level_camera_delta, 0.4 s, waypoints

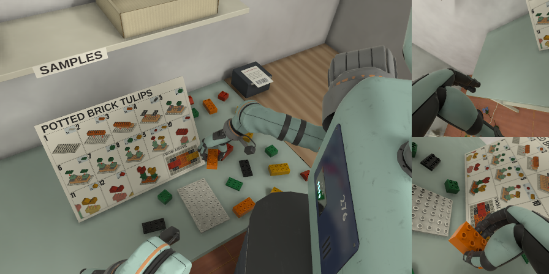R 53 787 610, 0 100 0, -100 0 7, 26, tips 13 20 104, 20 58 105, 5 58 105. L -137 570 154, 0 100 0, 99 0 -16, 81, tips 13 10 103, 18 -89 104, 3 -90 105. Base. Camera 1630, 3 75 66, 100 -4 0

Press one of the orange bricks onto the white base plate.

R486524385500452499486t503526490i498487496m499486495 L500500500500500500500
